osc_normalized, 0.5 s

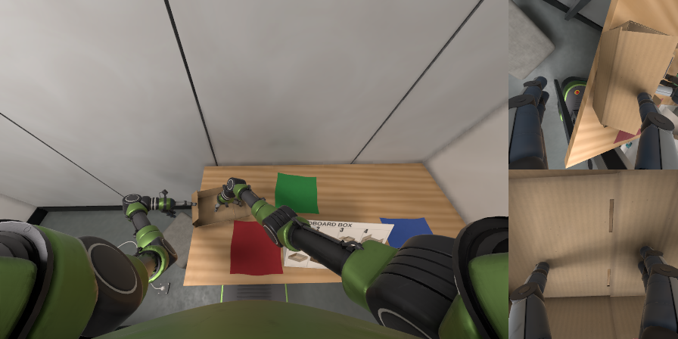R 483 151 16, 0 -1 -100, 27 -96 1, 126, tips 0 -75 145, 12 74 147, -12 74 147. L 444 384 81, 12 -44 -89, 21 -86 46, 126, tips 0 76 145, 12 -74 147, -12 -74 147. Base. Camera 101 1 967, 56 0 -83, -1 -100 0

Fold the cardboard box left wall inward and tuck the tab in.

[0.000, 0.000, 0.000, 0.000, 0.000, 0.000, -0.85, 0.000, 0.000, 0.000, 0.000, 0.000, 0.000, 0.000, 0.000, 0.000, 0.020, -0.053, -0.054, -0.011, 0.010, -0.026, -1.00, 0.000, 0.000, 0.000, 0.000, 0.000, 0.000, 0.000, 0.000, 0.000, 0.000, 0.000, 0.000]
